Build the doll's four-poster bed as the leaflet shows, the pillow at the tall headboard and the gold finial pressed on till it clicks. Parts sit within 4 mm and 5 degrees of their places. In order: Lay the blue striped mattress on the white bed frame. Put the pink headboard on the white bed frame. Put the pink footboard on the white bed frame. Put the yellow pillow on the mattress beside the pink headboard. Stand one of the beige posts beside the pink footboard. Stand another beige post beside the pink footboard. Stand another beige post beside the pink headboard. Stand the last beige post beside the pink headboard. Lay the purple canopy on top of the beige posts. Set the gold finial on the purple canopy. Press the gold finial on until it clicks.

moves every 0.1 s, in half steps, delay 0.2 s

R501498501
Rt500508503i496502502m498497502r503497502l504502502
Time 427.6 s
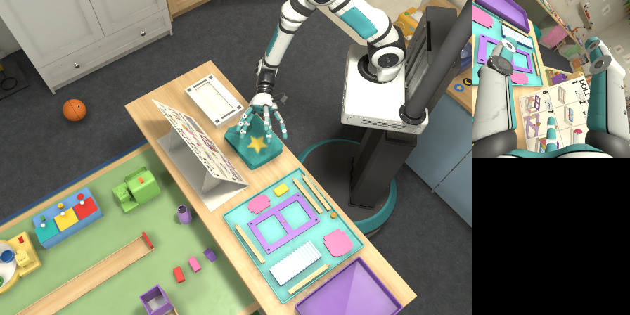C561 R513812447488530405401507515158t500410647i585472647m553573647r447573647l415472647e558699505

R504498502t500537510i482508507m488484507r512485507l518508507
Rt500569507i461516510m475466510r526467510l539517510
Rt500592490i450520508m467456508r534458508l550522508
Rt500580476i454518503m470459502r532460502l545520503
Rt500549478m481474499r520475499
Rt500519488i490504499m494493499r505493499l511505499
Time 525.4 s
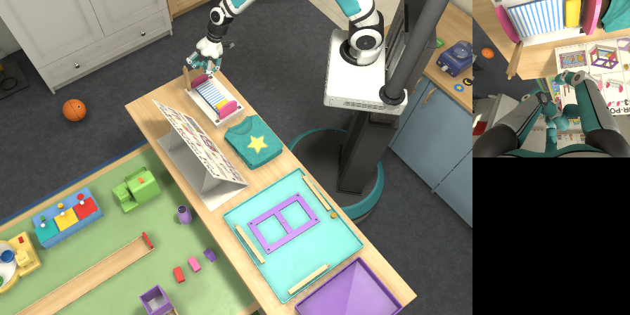C561 R460814522464591478468465412039t500528598i523493647m516522608r484522608l477492647e557688527

R556502421517468501500t500500501
R556504421515468502500t500500502
R557506420515468502500
R557508420514468501500
R557510420513466502500
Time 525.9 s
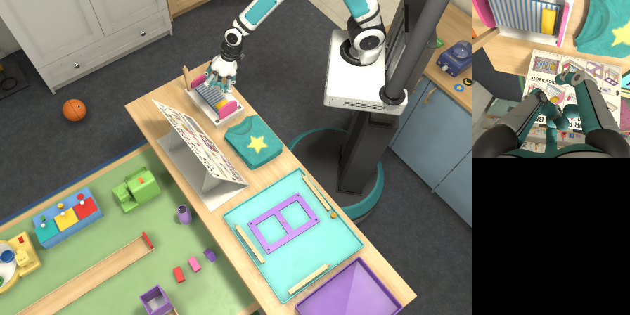C561 R476815500468593483497481402039t500528600i523493647m516522608r484522608l477492647e565683517

R556512418513466502500t500500499
R558514417513468502500
R558514417513468502500t500500498
R559514416513466502500
R558516414511466504500t500499500
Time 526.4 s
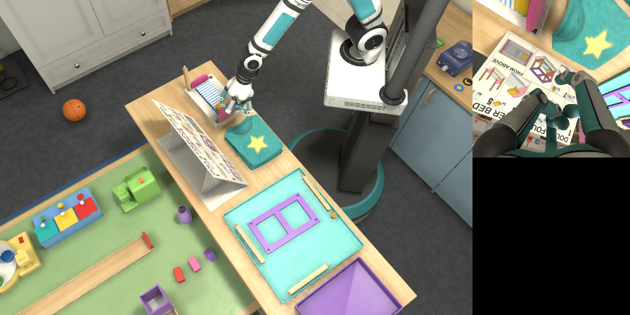C561 R491820476471595486529494404039t500528599i523493647m516522608r484522608l477492647e570681508

R558518414510466502500t500500501
R556518416510466502500t500500502
R556518416510466502500
R556518416508466503500
R556520416508464503500
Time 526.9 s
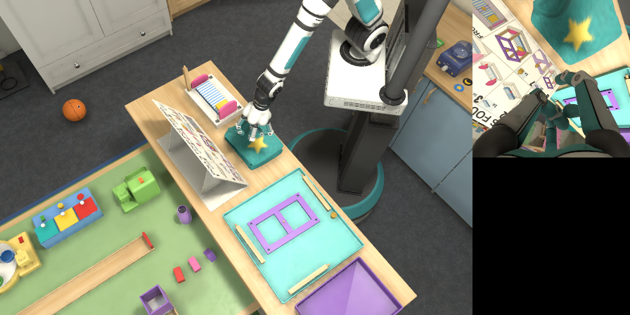C561 R505824455473595487555505417039t500528599i523493647m516522608r484522608l477492647e572682499

R558520414508464503500t500500498
R556522416508466503500
R556522416507466505500
R556524416507466505500
R558524417507466505500
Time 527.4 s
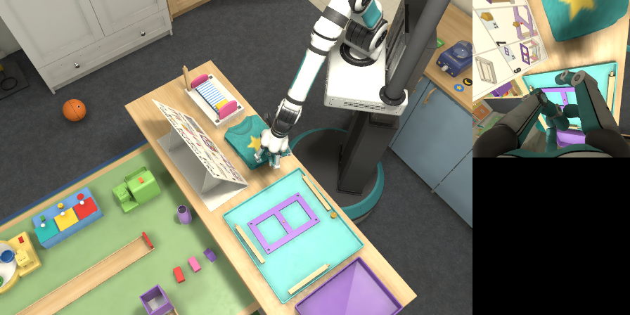C561 R520831431473596487579514441039t500528598i523493647m516522608r484522608l477492647e575686485

R555524417508466506500t500500501
R555524417507466507500t500500502
R553524415505466506500
R553524415505466506500
R555526417505466506500
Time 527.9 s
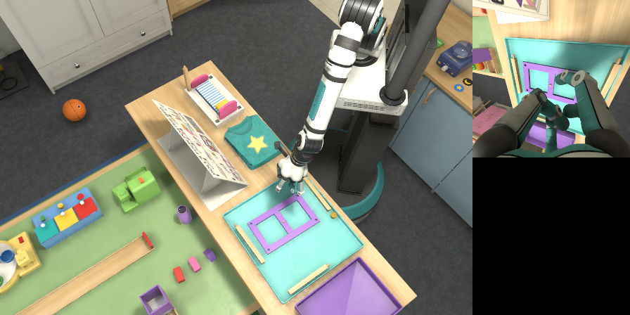C561 R536838406472595486593523471039t500528599i523493647m516522608r484522608l477492647e580694470

R553526418507464507500t500500499
R552526417505464509500t500500498
R552528417504466507500
R552528417505466509500
R550528418504466510500
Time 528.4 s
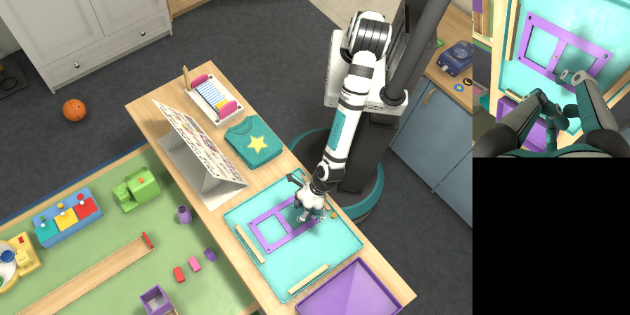C561 R550846382471594482595530505039t500528598i523493647m516522608r484522608l477492647e586705455

R550530421504466510500t500500501
R549532422503466513500t500500502
R546532422503468513500
R543532428502468511500
R533530444504472510500
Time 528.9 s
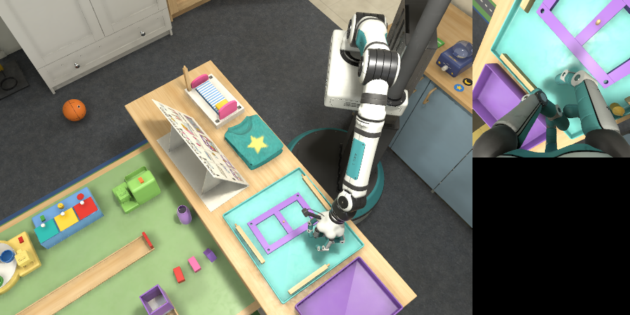C561 R564855359467592478585539536039t500528599i523493647m516522608r484522608l477492647e595720443

R522526459502478509500t500500499
R513522472500486506500t500500498
R507516486500492503500
R502508496
R499500501500498500500
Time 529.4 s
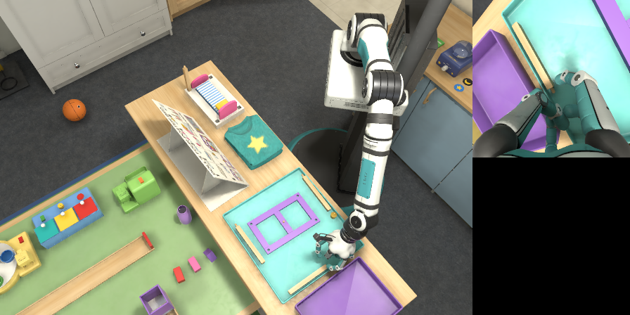C561 R571863346465590474572544554039t500528598i523493647m516522608r484522608l477492647e600734437

Rt500500501
R500498503t500500502
hold
hold
R497498503
Rt500500499
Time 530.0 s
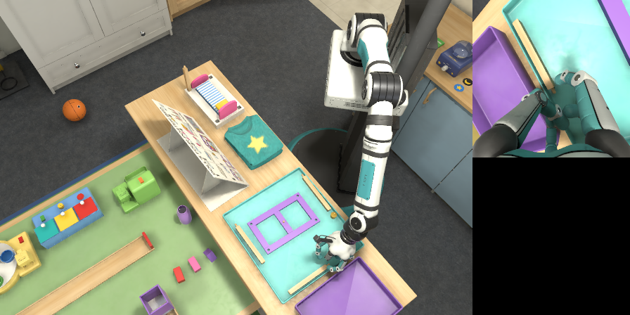C561 R571863345465590473571544555039t500528600i523493647m516522608r484522608l477492647e600736436

R498498504t500500498
hold
hold
R496516501
R493532498t500500501
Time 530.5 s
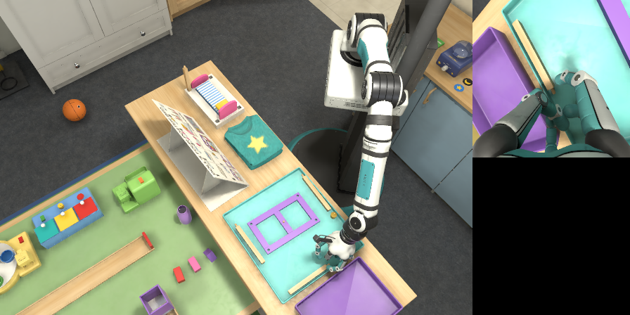C561 R571863346465590473571544555039t500528598i523493647m516522608r484522608l477492647e600736436

R493530498t500500502
R497518500
hold
R500502506500498500500
R489500515500488500500t500500499
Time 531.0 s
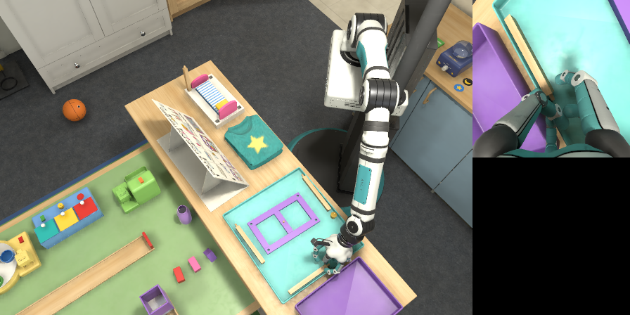C561 R570870345465590473571544555039t500528600i523493647m516522608r484522608l477492647e599741435

R480500523500482500500t500500498
R482498522499486499500
R491498514499492499500l500501499
R498496504
R503492500500502500500t500500501
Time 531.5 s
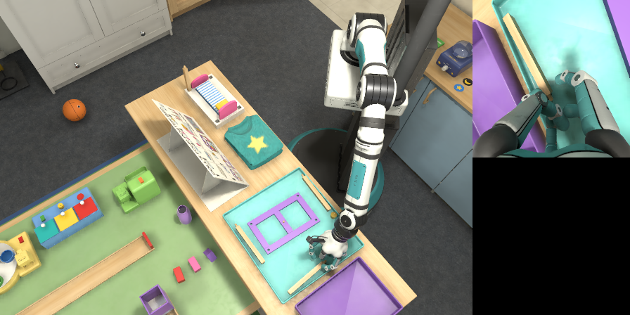C561 R567870348469590470566544562039t500528598i523493647m516522608r484522608l477492647e596738436

R507494496500506500500t500500502
R507502493500508500500l500499501
R504510496
R503514500
R501512501t500500499
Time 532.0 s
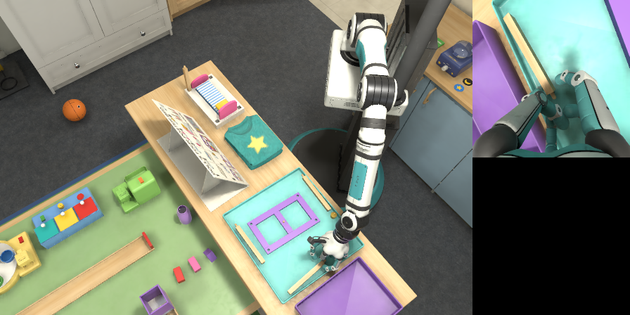C561 R568870347468590471568543559039t500528600i523493647m516522608r484522608l476493646e597739436

R500506503499500501500
R500502503t500500498
hold
Rt500499500
Rt500500501
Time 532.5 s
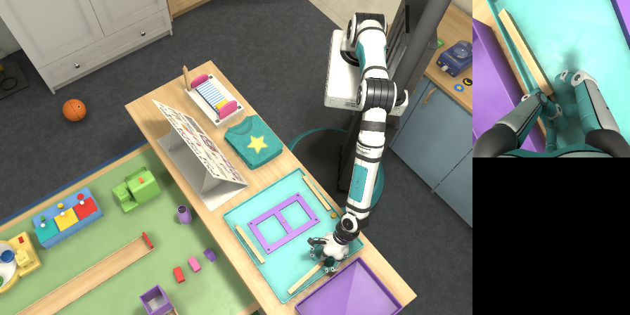C561 R568873347467590471567544559038t500528598i523493647m516522608r484522608l477492647e597741435

Rt500500502i497501500l503501500
hold
Ri497501500
Ri497501500l503501500
Rt500500498i497501500l503501500
Ri497501500l503501500
Ri497501500l503501500
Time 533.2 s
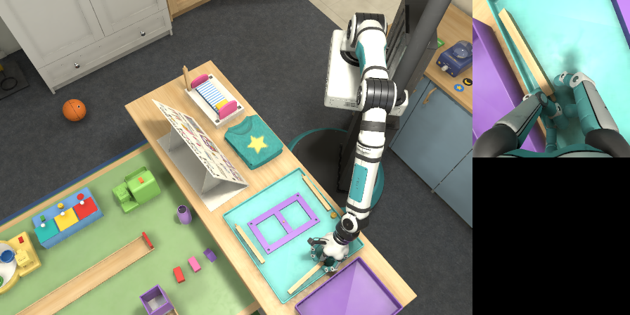C561 R568873347467590471567544559039t500528600i520494647m516522608r484522608l479493647e597741435

Ri497501500l503501500
Ri497501500l503501500
Rt500500501i497501500l503501500
Rt500500502i497501500l503501500
Ri497501500l503501500
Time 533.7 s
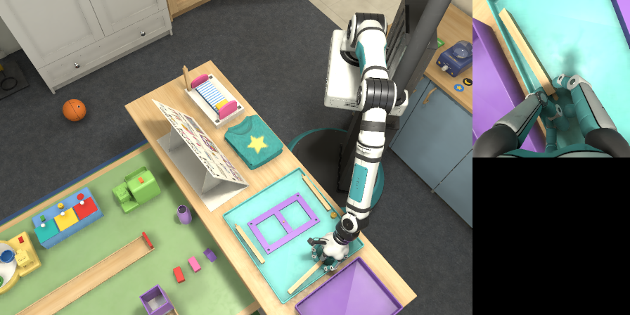C561 R568873347467590471567544559039t500528598i515495647m516522608r484522608l484494648e597741435

Ri497501500l503502500
Ri497501500
R499490501t500500499i496501499l504502499
R499478501499500501500t500500498i494501498l506502498
R496462498i493501496l508502496
R492450497498500504500i493500497l508501496
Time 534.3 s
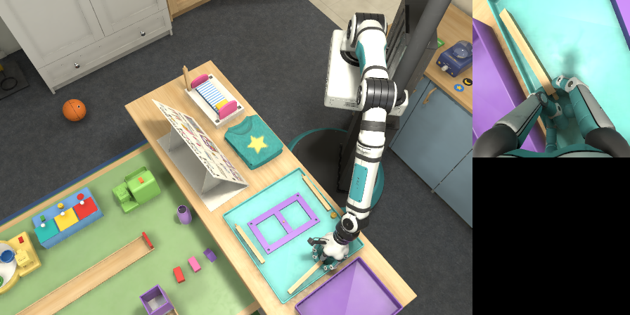C561 R568871347467590471567544559039t500528599i514496648m516522608r484522608l485496649e597740436

R485438492497500505500
R480430483497500505500
R469426477497500505500
R462428469497500505500
R455434465497502505500
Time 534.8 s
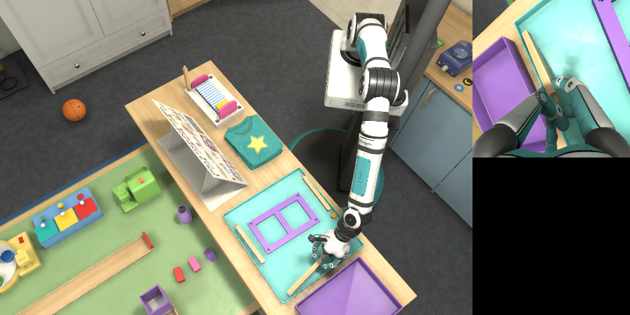C561 R565858344464588468566548558039t500528598i514496648m516522608r484522608l486497648e597732438

R450442459495502507500
R445450455495500507500
R441460454495500507500
R442470452495500507500
R446478454
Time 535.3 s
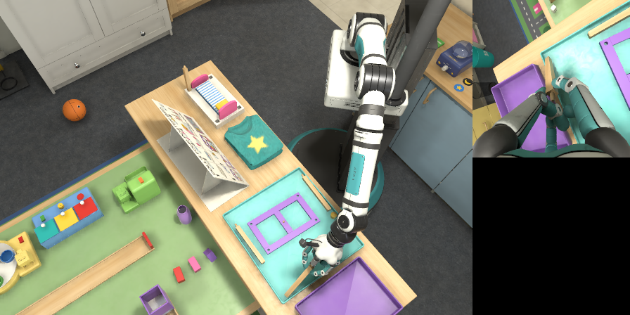C561 R552841333459585466563553556039t500528598i514496648m516522608r484522608l486497648e593731439

R454482463496500504500
R466484474496500504500
R482482486
R493482498
R500486503499500501500
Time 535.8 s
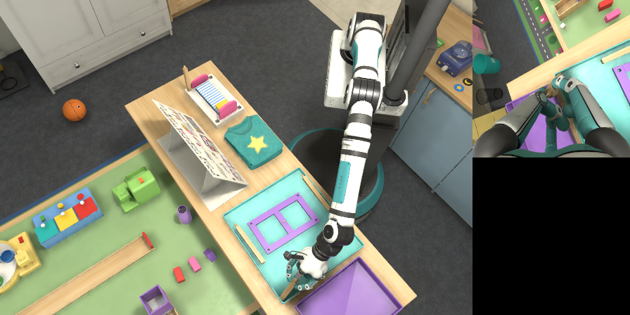C561 R539835321456582463561557555039t500528598i514496648m516522608r484522608l486497648e588743436

R500492503
hold
hold
hold
R499488508499502499500
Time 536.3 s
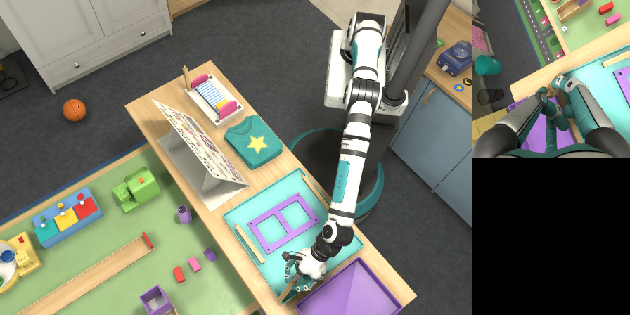C561 R538833320455581463561558554039t500528598i514496648m516522608r484522608l486497648e588743436

R496478517499504499500
R491474532499508496500
R487476546499510493500
R482474558501512492500
R479474572501514492500
